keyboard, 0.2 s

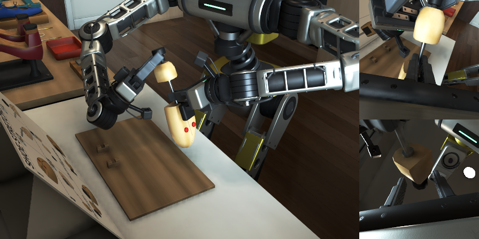R -54 399 938, 70 -69 18, 0 25 97, 56. L -14 493 912, -73 41 55, 60 0 80, 7. Base. Camera 1418, 0 53 85, 100 0 0

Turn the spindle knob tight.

R> r2 e3 j13 L> x6
